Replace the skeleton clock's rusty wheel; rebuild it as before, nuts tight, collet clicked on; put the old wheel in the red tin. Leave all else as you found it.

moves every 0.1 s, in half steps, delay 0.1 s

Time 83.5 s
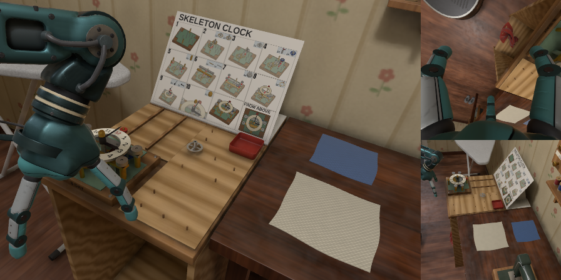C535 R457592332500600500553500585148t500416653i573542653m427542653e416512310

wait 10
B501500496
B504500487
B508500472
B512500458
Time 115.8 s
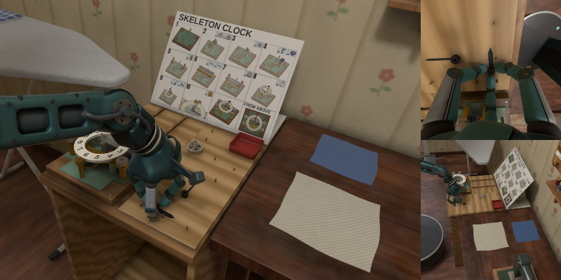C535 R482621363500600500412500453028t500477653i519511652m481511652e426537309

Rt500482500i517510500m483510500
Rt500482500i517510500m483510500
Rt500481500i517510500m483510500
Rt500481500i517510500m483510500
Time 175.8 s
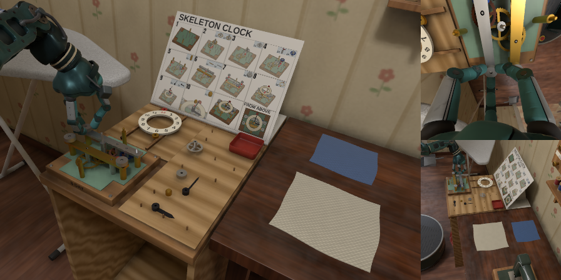C535 R435606407500600501419501442018t500483652i515509652m486508652e424538331

R502500499503398498500
R502498499502418499500
R503498501502444499500
R503500501501472502500i475485483
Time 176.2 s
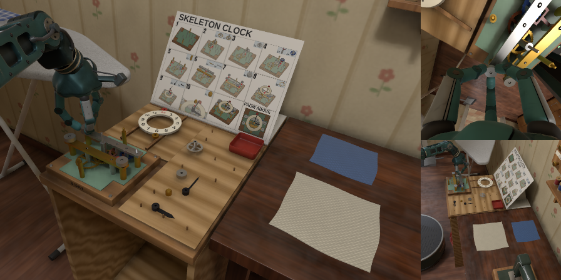C535 R435606407501600502461502408018t500483652i515509652m486508652e425539324

R503498501501490502500i476485484m522488486
Ri476485484m522488486
Ri476484484m522488486
Rt500515493i480487488m518490490
Rt500506497i492495496m507496496
R503498501501504502500t500499500i501500500m499500500
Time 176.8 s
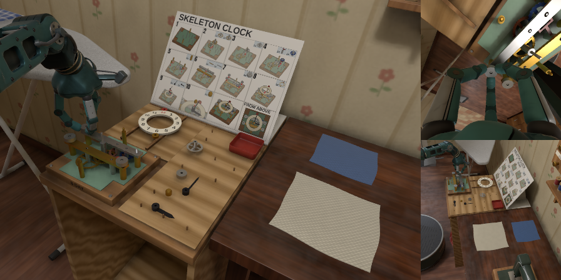C535 R435606407501600502469503405018t500482652i515509653m485509652e426540323

R503496501498512501500t500499500
R501490502496520501500t500498500i501501500m499501500
R501488502494528502500i502501499m499500499
R500486500497538502500t500497500i503502500m498501499
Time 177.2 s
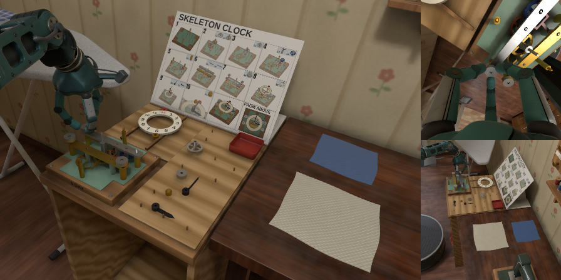C535 R436604407501600500458501409023t500480652i517510653m483510652e425539325

R497492500497564502500t500497500i504502500
R497496500497592500500m497502500
R498500501499610498500m498501501
R500500503500616497500t500499500
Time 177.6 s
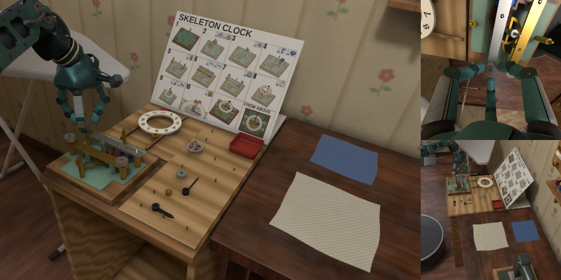C535 R436603407500600499415499447029t500477652i520512653m480511652e423537333

R501500502499618498500
R500500500499618498500
R500500500500618500500
R500500500500618500500
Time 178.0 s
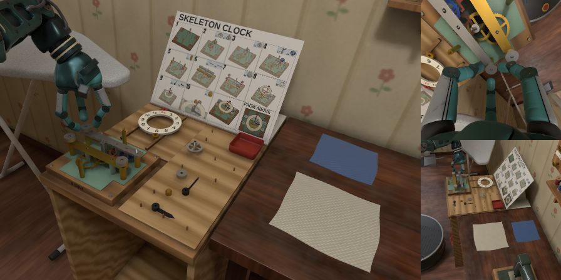C535 R436603407501600500402501518030t500477652i520512653m480512653e422533344

R500500500498618501500
R500500500498618501500
R500498500498618501500
R502498499498618501500
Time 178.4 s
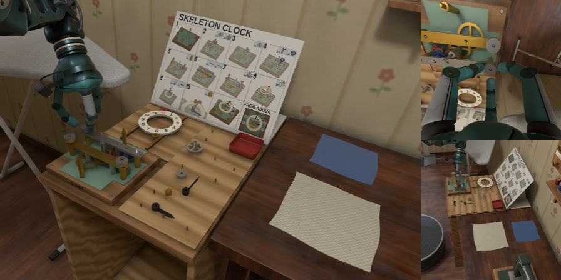C535 R436603407501600500456500590030t500477652i520512653m480512653e426522361

R502498499498618501500
R502500499500618500500
R502500499500618500500
R502500499500618500500
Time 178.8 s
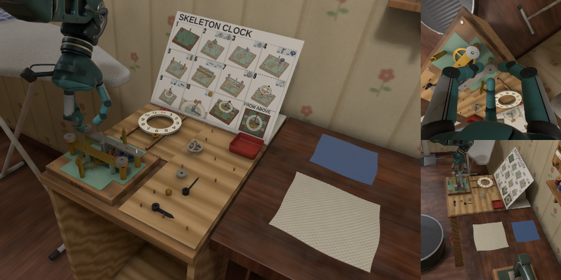C535 R436603407501600499537500593030t500477652i520512653m480512653e433519364

R500500500501618502500
R500500500503618500500
R502500499502618499500
R500500497502618499500
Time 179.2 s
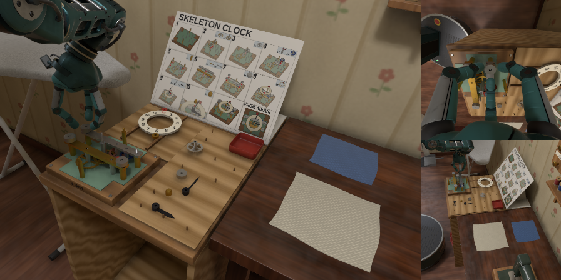C535 R436603407501600499594499534030t500477652i520512653m480512653e436527352

R499502498502618499500
R499502498503618500500
R500500500503618500500
R502500499502616499500
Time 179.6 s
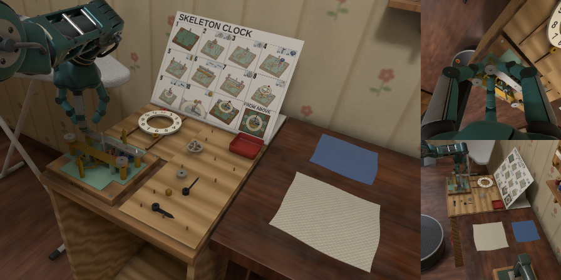C535 R436603407500600498588499453030t500477652i520512653m480512653e433535337

R500500500500614497500
R500502500502612496500
R498504501503592498500
R498510501506564498500
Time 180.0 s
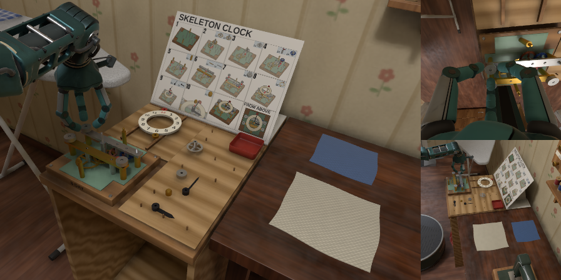C535 R436604407500600499532499405030t500477652i520512653m480512653e429539327

R500514500506540498500
R500514497506526498500
R502508499504514499500
hold
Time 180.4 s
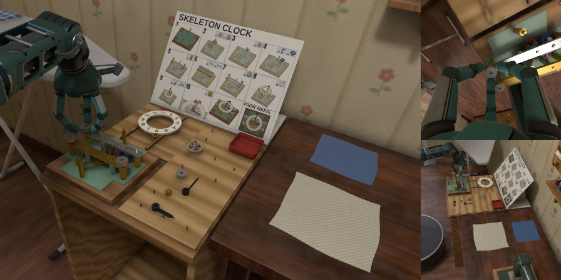C535 R436606407500600502511502401030t500477652i520512653m480512653e427540324

hold
Rt500501500i499499500m501499500
Rt500505500i495497500m505497500
R499500498500498500500
R499500498500496500500t500505500i495497500m505497500
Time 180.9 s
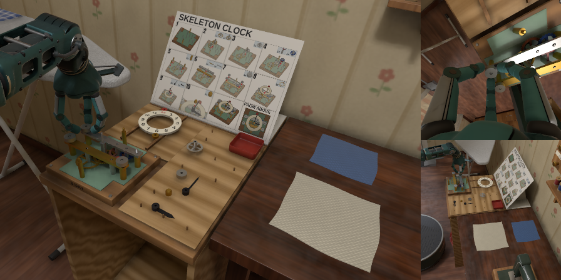C535 R436606407500600503511503401025t500479652i518511653m482510653e427540323

R500500500500490500500t500505500i498499500m501500500
R500500500499480498500t500502499i497498498m503498498
R500502500499450498500t500505497i491495495m508495495
R502502499499420498500t500509495i486492493m514492493
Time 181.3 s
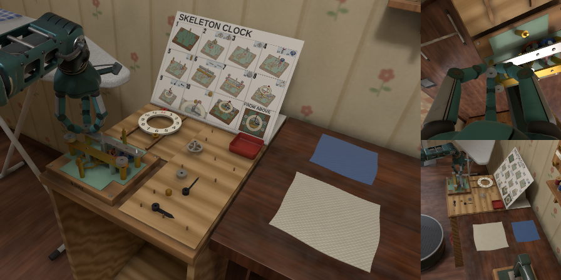C535 R436606407501600502528502404020t500482652i516509652m484509652e428539324

R502500499499400498500t500511495i486492493m514492493
R500500500500392497500
R500500500499388498500
R500498500499386498500
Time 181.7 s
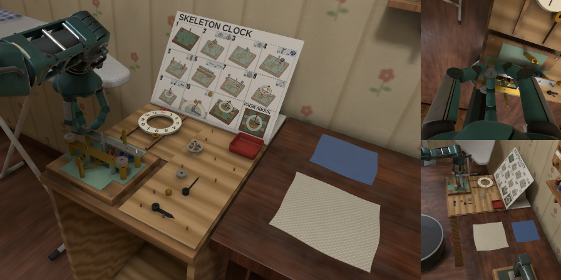C535 R436606407501600503586500448019t500483652i515509652m485509652e432537334

R503498501499386498500
R503500501498386497500
R501500502498386497500
R501498502499388496500
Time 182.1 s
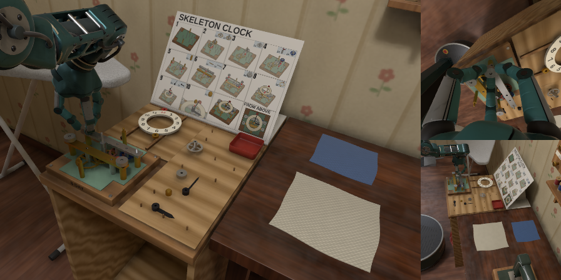C535 R435606407501600503596499526018t500483652i515509652m484509652e436529349

R503498501499388496500
R503500501499386496500
R501500502498386497500
R501498502499386496500
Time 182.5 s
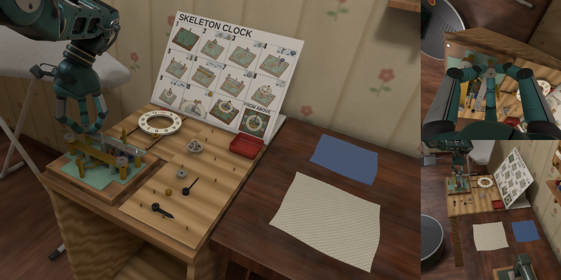C535 R435606407500600503557497582019t500483652i515509652m485509652e435523358

R501498502499386496500
R501500502499386496500
R501500502499388496500
R501500502499388496500
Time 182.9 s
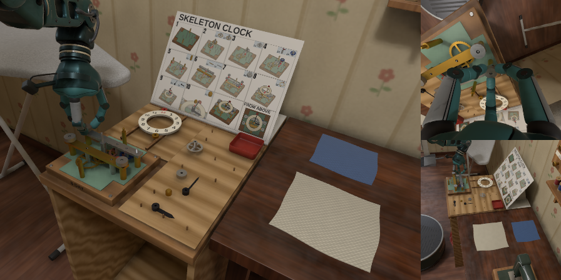C535 R436606407500600502480498598019t500483652i515509652m485509652e429520363

R501500502499386496500
R500500503502386496500
R500500503502386496500
R500500503500388497500
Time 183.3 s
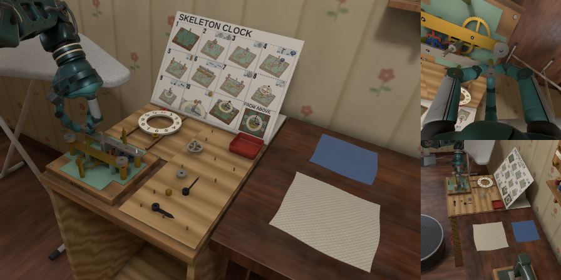C535 R436606407500600502410499544019t500483652i515509652m485509652e423530350

R500500503499388496500
R500500503500386497500
R498500501502386496500
R500500500500388497500
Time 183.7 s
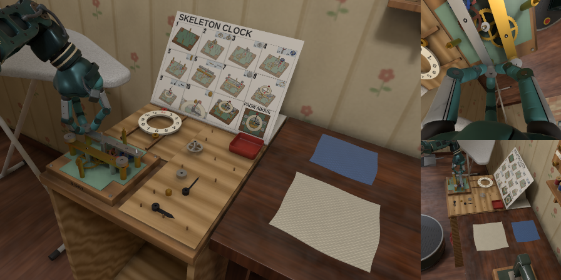C535 R436606407500600501403500476019t500483652i515509652m485509652e422535339

R498500501500390497500
R500500500502394499500
R500500500502410499500
R500500500502434499500
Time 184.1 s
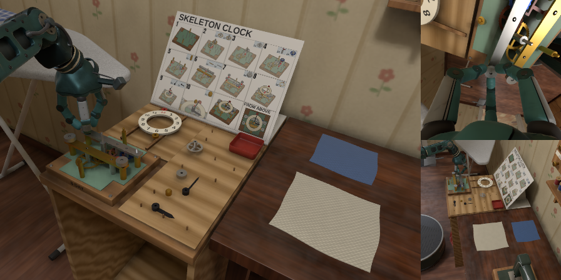C535 R436606407500600502447502415019t500483652i515509652m485509652e425539326

R500500500502460499500
Rt500508496i489494494m511493494
Rt500506497i491495496m509494495
Rm510494495
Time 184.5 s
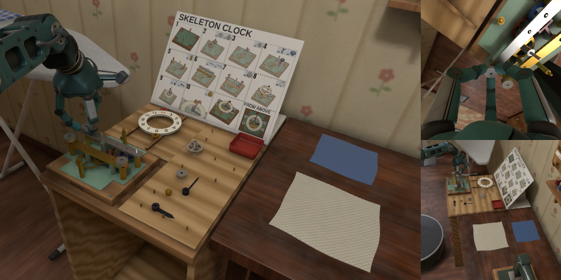C535 R436606407500600503469503405019t500482652i515509652m484509652e426540323

hold
Rt500503499i495498498m505497498
Rt500501500i499500500m501500500
R498498501497506499500t500499500i501500500m499500500
R498494501497514499500t500498500i501501500m499501500
R500490500496524501500t500498499i502501499m498501499
R500486500496532501500t500497499i502501499m498501499
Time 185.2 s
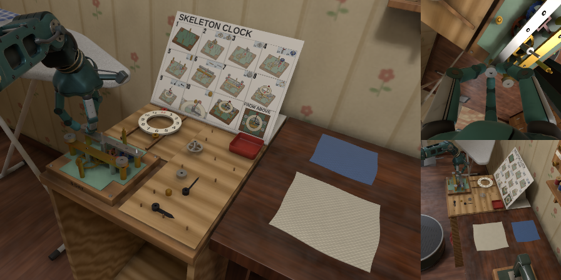C535 R436605407501600501463501407023t500480652i518510653m483510653e425539325

R500488500496552501500t500498500m497502500
R500494500497582500500t500498500i503501500
R500498500499604498500
R500498503500614497500t500499500
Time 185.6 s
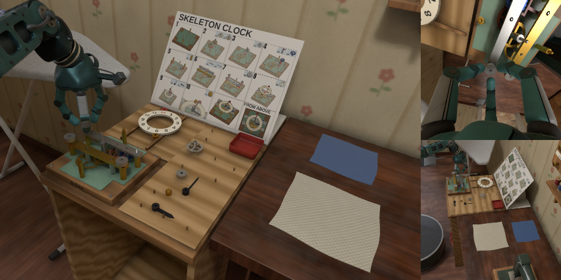C535 R436603407500600499426499433028t500478652i519511652m480511652e424538331

R500500503500618497500
R500500503499618498500t500499501
R500500500500618500500
R500500500500618500500
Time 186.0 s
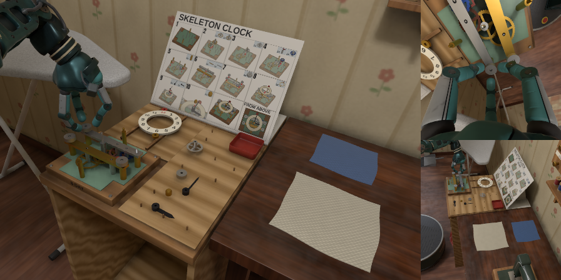C535 R436603407500600500400500509030t500477652i520512652m480512652e422532346

R500500500499618498500
R501498502497616500500
R503498500498618501500
R502500499500618500500
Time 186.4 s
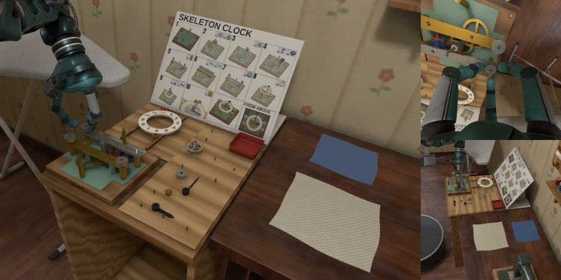C535 R436603407501600500432501573030t500476653i520512652m480512652e424525358

R502500499500618500500
R500498500500618500500
R502498499500618500500
R502500499500618500500
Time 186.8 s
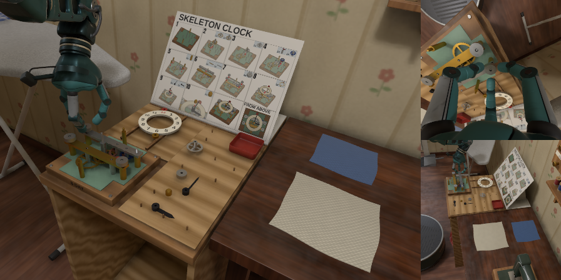C535 R436603407501600499520501598030t500476653i520512652m480512652e432518365

R502502499501616502500
R500500500503618500500
R502500499502618499500
R502500499502618499500
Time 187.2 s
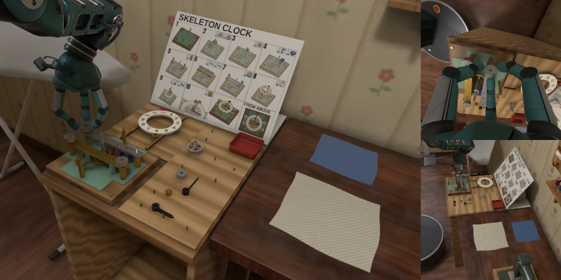C535 R436603407501600499580500560030t500476653i520512652m480512652e436524357

R502502499503618500500
R499502498503618500500
R499500498502618499500
R500500500502616499500
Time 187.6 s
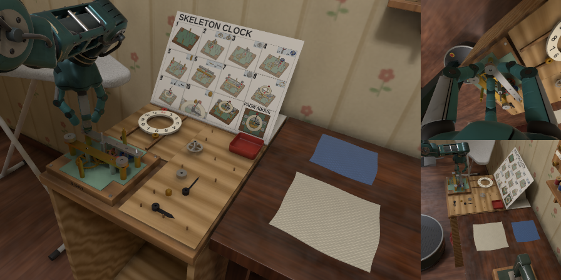C535 R436603407500600499596499471030t500476653i520512652m480512652e434535338

R500500500502616499500
R502500499500614497500
R500502500503602498500
R498508501505574497500
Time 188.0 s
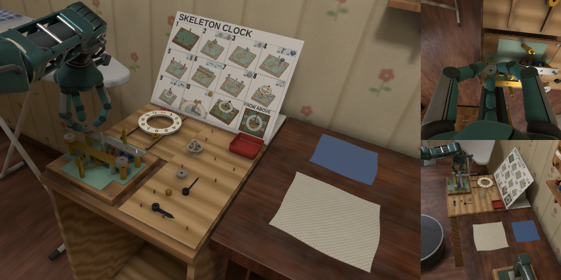C535 R436603407500600498553498415030t500476653i520512652m480512652e430538329

R499514498506548498500
R499514498506530498500
R502512499504520499500
hold
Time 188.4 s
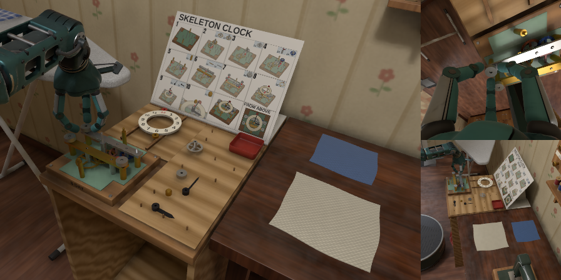C535 R436605407500600502514502401030t500476653i520512652m480512652e427540324

hold
hold
Rt500505500i497498500m504498500
Rt500506500i496498500
R499500498500498500500t500506500m504497500
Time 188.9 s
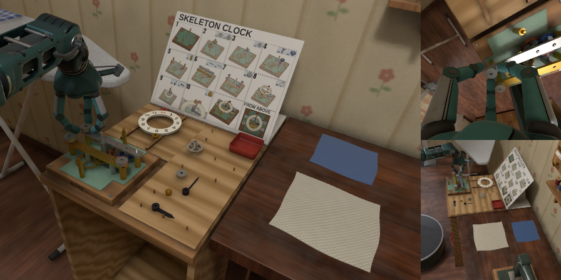C535 R436606407500600502511502401027t500479653i519511652m481511653e427540323

R500500500500496500500t500506500i496498500m501500500
R500500500500490500500t500501499i496498500
R500500500499480498500t500502499i499500500m502499499
R500500500499450498500t500506497i495497497m508495496
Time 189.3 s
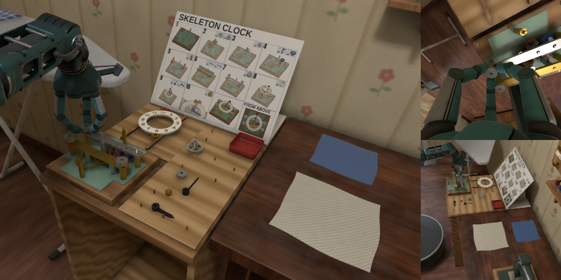C535 R436606407501600502516502401022t500482653i516510653m482510653e427540324

R500500500499420498500t500509496i492495495m511494495
R500500500499400498500t500507497i494496497m507496497
R500500500500392497500t500508497i493496497m508496497
R501500502500388497500t500509496i492495496m509495496
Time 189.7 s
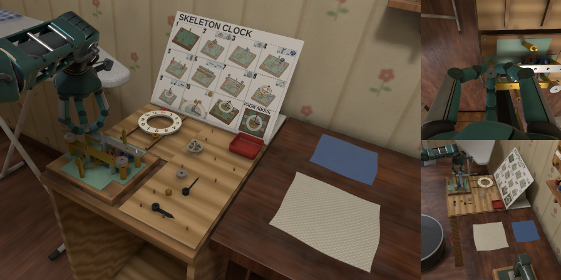C535 R436606407501600502559501419020t500483653i516509652m484509652e430538328

R501500502499386498500t500510496i490494495m510494495
R501500502499386498500t500511495i489493494m512493494
R501500502499386498500t500512494i487493493m513492493
R501500502498386497500
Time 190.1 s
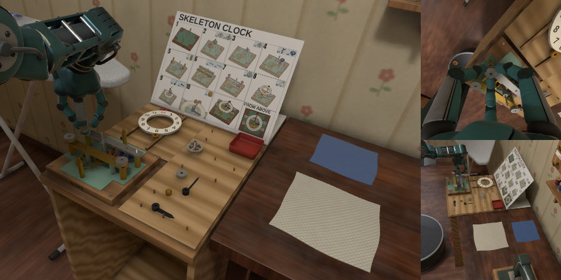C535 R436606407501600503599500486019t500483653i516509652m484509652e435534341

R501498502498386497500t500512495
R501498502499388496500
R501500502499386496500
R501500502498386494500
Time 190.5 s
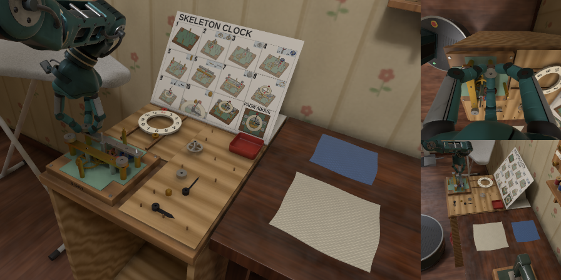C535 R436606407500600503579498562019t500483652i515509652m484509652e436525355

R501498502498386494500
R501500502499386496500
R501500502499386496500
R501500502501386494500
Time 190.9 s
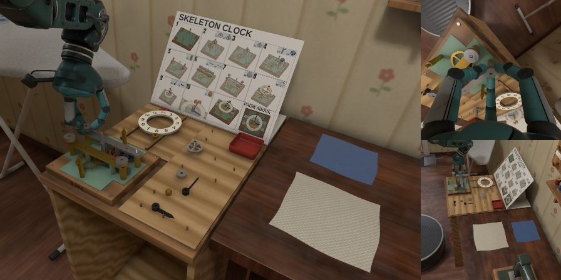C535 R436606407499600502500498600019t500483653i515509652m484509652e429520364

R501500502501386494500
R501500502501386494500
R500500503502386496500
R500500503500386497500
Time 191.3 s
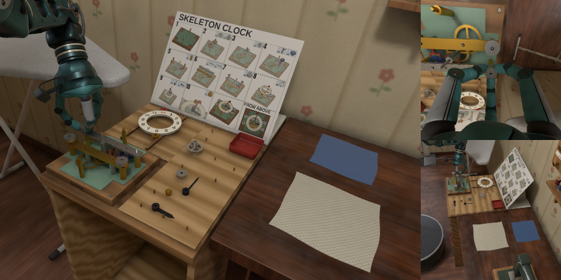C535 R436606407500600502428499569019t500483653i516509652m485509652e423527354

R501500502500386497500
R500500500500388497500
R500500500502388496500
R500500500502386496500
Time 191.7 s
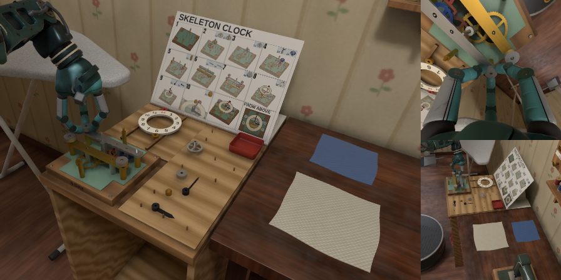C535 R436606407500600502400500506019t500483653i516509652m485509652e422533343

R500500500500386497500i488492493m512492494
R500500500500390497500i488492493m512492494
R500500500500394497500t500512494i488492493
R500500500500410497500i488492493m512492493
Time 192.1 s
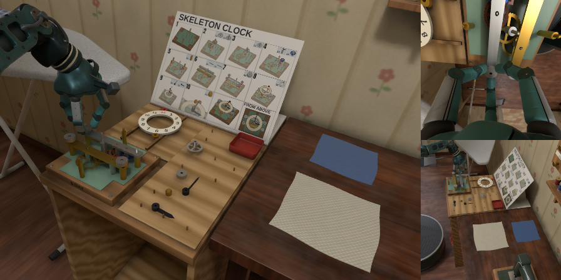C535 R436606407500600502433502426019t500483653i515509652m484509652e425539326

R500500500502434499500i489492493m512492493
R501500502502462499500i489492493m512492493
R501500502502484499500t500510495i490493495m510493495
R500500500500496500500t500509496i492494496m508494496
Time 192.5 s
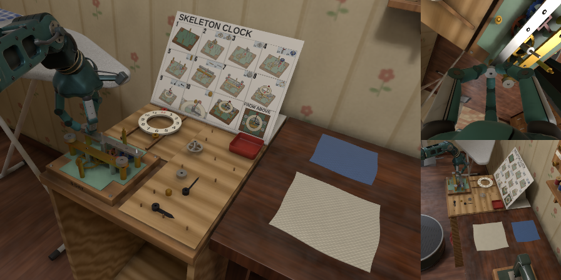C535 R436606407501600502467502406019t500483652i516509651m484509652e426540324

Rt500510496i491493495m509493495
Rt500509496i492493496m508494496
Rt500504498i496497498m504497498
Rt500500499i499500500m501500500
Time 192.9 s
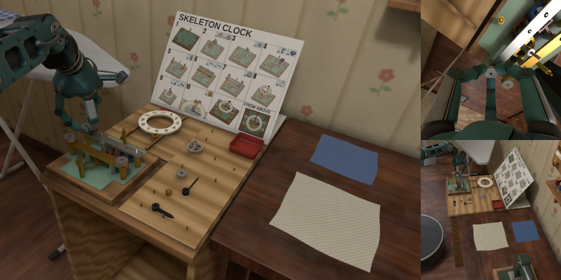C535 R436606407501600502469503405019t500483653i516509652m484509652e426540323

R500498500500506500500t500499500i501500500m499500500
R501492502497514499500t500499500i501501500m499501500
R501488502496524501500t500498500i502501500m498501500
R499486503496532501500t500498500i503501500m498501500
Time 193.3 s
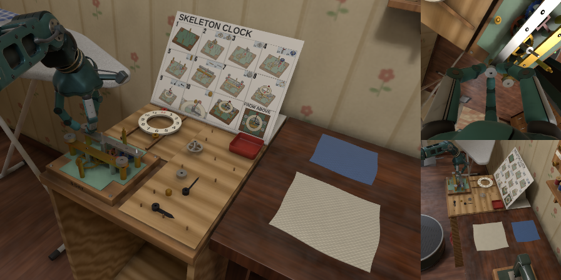C535 R436605407501600501463502407023t500481653i517510652m482510653e425540324

R500490500496552501500t500497500m497502500
R499494498497582499500t500497500m498501500
R499498498499604498500
R500500503499614498500t500498500
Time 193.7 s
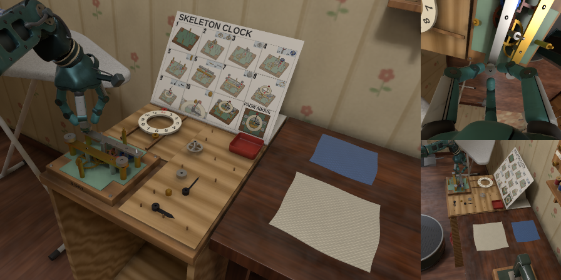C535 R436603407500600499426499433029t500478653i520511652m480512653e424539329

R500500503500618500500
R501500502499618498500
R500500500499618498500
R500500500499618498500
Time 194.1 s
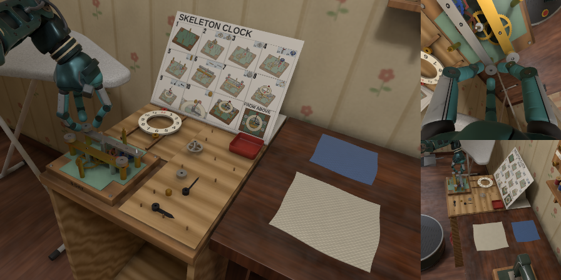C535 R436603407500600500400500509030t500476653i520511652m480512653e422534342

R500500500499618498500
R500498500498618501500
R500498500498618501500
R502498499500618500500
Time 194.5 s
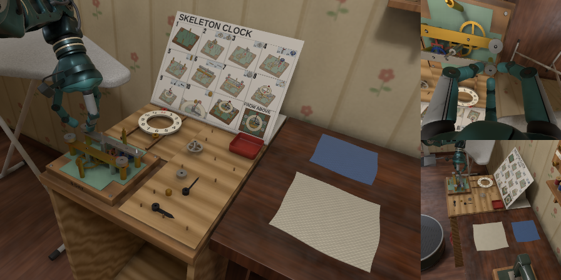C535 R435603407500600500440500580030t500476653i520511652m480512653e424525357

R502500499500618500500
R502500499500618500500
R501500502500618500500
R501500502500618500500
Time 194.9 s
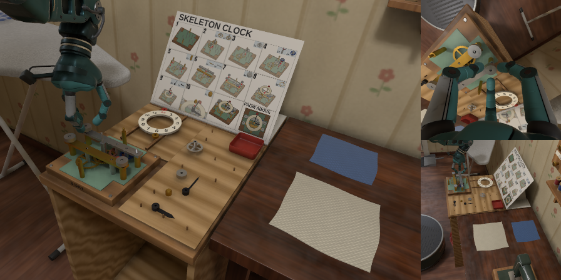C535 R436603407501600499520500598030t500476653i520511652m480512653e431518365

R502500499501616502500
R502500499501616502500
R502500499503618500500
R502500499502618499500
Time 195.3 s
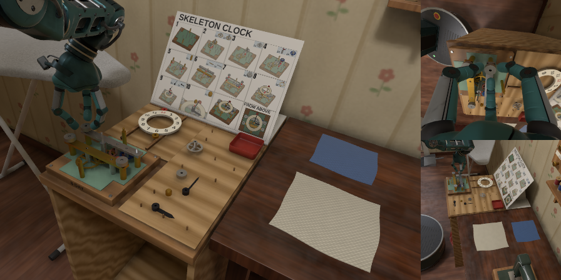C535 R436603407501600499591500542030t500476653i520511652m480512653e436526354

R500502497502618499500
R499502498502618499500
R499500498502618499500
R500500500502618499500
